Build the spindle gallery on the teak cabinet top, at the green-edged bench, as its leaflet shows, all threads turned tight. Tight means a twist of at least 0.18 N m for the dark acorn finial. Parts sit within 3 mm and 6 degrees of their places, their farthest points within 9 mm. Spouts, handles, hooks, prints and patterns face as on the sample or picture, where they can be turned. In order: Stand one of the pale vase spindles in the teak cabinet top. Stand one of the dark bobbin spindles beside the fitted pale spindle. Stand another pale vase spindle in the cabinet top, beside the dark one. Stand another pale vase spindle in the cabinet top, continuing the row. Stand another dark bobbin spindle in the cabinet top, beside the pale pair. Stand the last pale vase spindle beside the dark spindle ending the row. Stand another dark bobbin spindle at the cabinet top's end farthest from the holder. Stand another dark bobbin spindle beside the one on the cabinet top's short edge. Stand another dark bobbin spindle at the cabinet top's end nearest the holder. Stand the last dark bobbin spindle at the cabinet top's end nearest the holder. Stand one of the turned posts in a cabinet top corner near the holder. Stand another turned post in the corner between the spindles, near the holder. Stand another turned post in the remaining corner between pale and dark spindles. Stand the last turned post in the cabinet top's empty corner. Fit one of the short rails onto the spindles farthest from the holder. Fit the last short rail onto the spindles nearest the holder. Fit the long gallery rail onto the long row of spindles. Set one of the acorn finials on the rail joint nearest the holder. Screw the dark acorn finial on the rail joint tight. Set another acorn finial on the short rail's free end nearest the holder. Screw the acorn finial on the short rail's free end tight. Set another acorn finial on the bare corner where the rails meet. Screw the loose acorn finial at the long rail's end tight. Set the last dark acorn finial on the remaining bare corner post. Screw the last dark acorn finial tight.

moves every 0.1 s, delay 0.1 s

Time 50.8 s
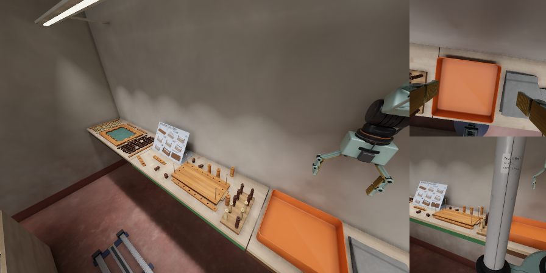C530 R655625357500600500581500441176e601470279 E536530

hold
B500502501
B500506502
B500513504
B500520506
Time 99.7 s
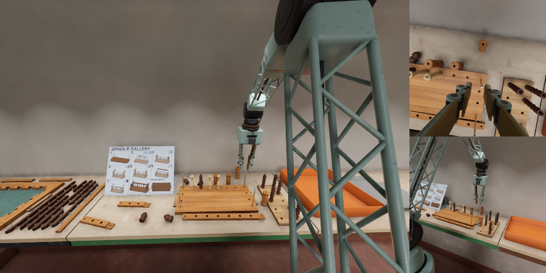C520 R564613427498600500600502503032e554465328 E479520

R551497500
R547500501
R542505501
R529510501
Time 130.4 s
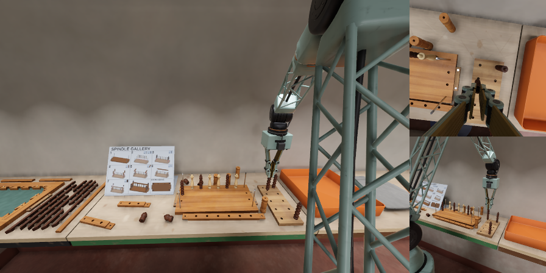C520 R590614412502600500600498503008e563461319 E479520

R446500495
R445500494
R445501495
R446501495
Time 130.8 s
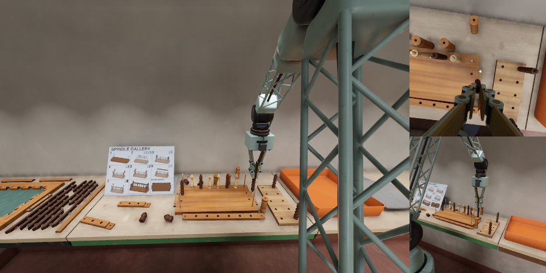C520 R567614410503600500600497503008e553459316 E479520

R446500495
R445500495
R445501495
R446501495
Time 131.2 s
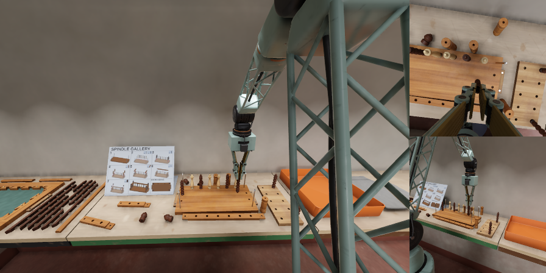C520 R545614408503600500600497503008e544458314 E479520

R446500494
R446500495
R446501495
R445501495
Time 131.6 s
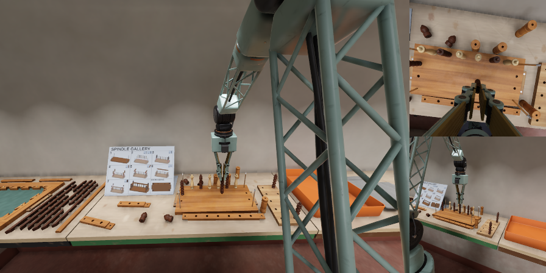C520 R522614406503600500600497503008e535458313 E479520

R445501495
R445501495
R445501495
R445500495
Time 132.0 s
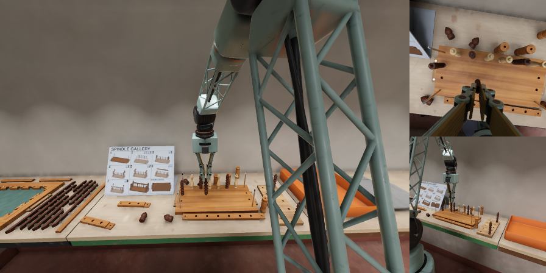C520 R499614403503600500600497503008e526459313 E479520

R446501495
R449504496
R454508496
R468512497
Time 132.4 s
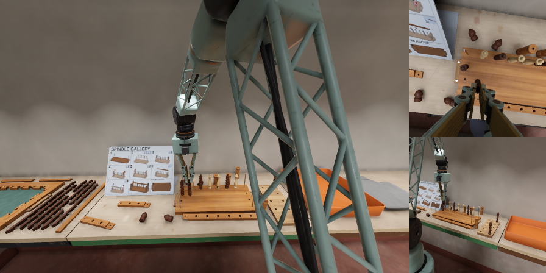C520 R477614401502600500600498503008e516461315 E479520

R482513499
R493510500
hold
hold
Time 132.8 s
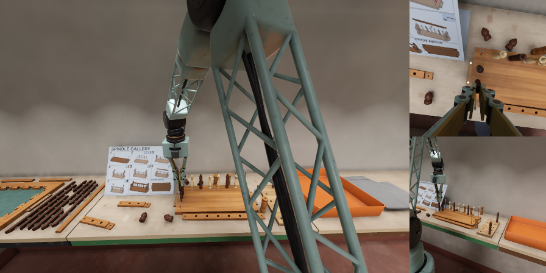C520 R467619400501600500600499503008e511463317 E479520

hold
R500505500
R501510500
R500514500
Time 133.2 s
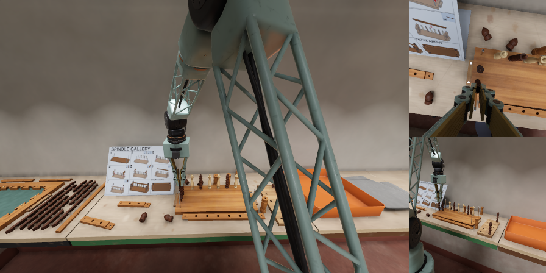C520 R467619400500600500600500503008e512463318 E479520

R500513500
R500513500
R500515500
R500512500
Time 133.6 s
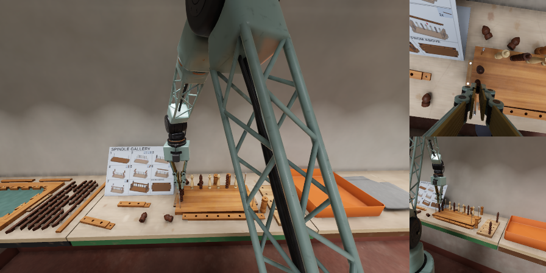C520 R467624401500600500600500503008e510465320 E479520

R500510500
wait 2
R500507500
R500504500
R500502500
R500501500500500500510
R500500500500500500505
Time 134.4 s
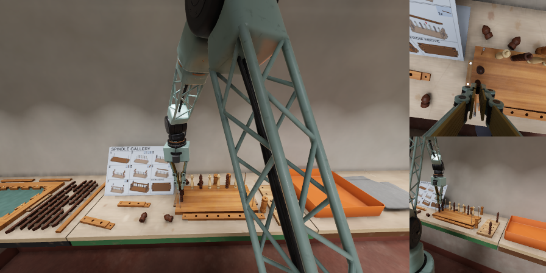C520 R467624400500600500600500503008e510465320 E479520

hold
hold
hold
hold
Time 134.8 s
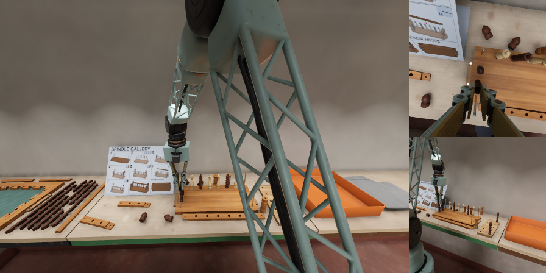C520 R467624400500600500600500503014e510465320 E479520

R500500500500500500518
R500493500
R502485500
R515480503
R530481506
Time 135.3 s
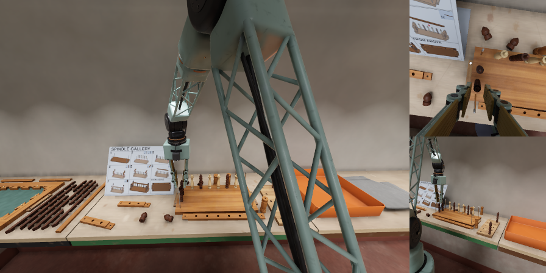C520 R468620401500600500600500503032e511464319 E479520

R543487509
R550494509
R553500510
R553500510
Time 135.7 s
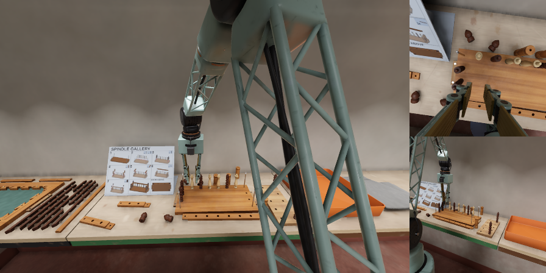C520 R486616404499600500600501503032e520461316 E479520

R553500511
R553500510
R553500510
R553501510
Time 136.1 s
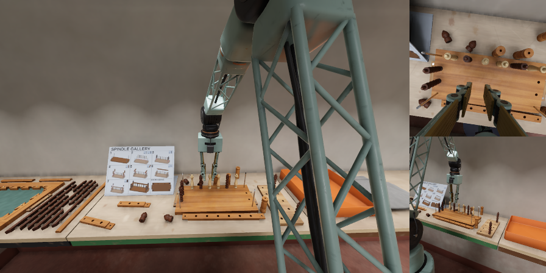C520 R509615408498600499600502503032e530460317 E479520

R553501510
R553501510
R553500510
R553501510
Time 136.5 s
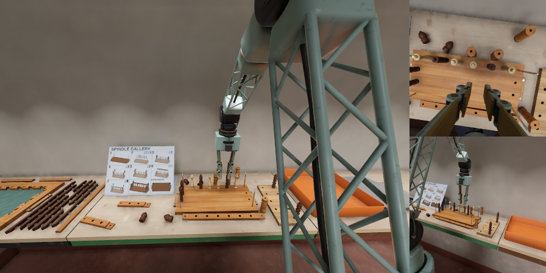C520 R531615413498600499600502503032e539460318 E479520

R553500510
R553501511
R553500511
R553500510
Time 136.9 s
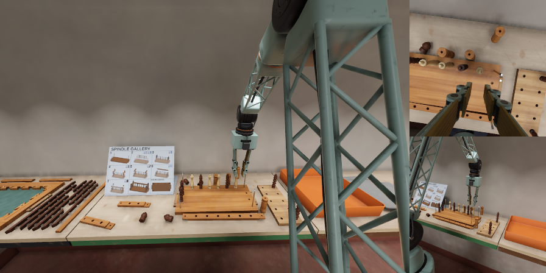C520 R553615417498600499600502503032e548461322 E479520

R553500510
R553501510
R553501511
R554500511
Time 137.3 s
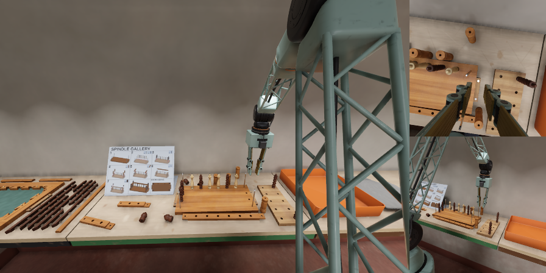C520 R573615420498600499600502503032e557463325 E479520

R554501511
R553501511
R550500510
R546501509
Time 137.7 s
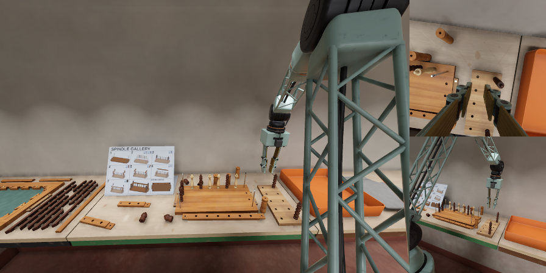C520 R598615425498600499600502503032e568467330 E479520

R536501507
R524501505
R511500503
hold
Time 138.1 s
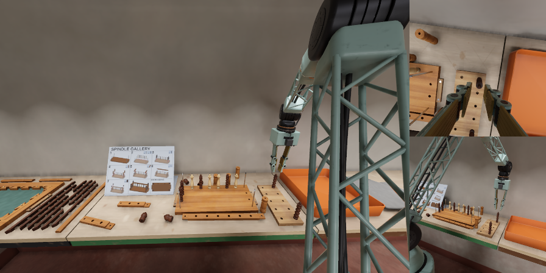C520 R611615428499600499600501503032e575470334 E479520

R500500500
hold
hold
hold
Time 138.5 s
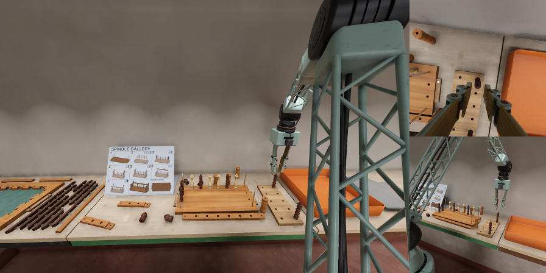C520 R611615428500600500600500503032e575470334 E479520

R500505501
R499510501
R499514501
R500515500
